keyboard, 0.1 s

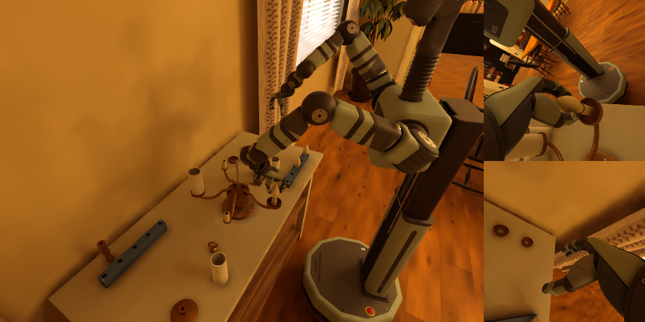R 160 548 1146, 0 100 0, -49 0 87, 68, tips 13 -1 104, 20 79 105, 6 80 105, -8 34 55. L 115 678 715, 0 100 0, -97 1 -24, 27, tips 12 -18 105, 21 -59 105, 6 -57 105, -8 -36 47. Base. Camera 1642, -1 60 80, 100 2 0

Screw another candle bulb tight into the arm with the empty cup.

L> s1 q6 x1
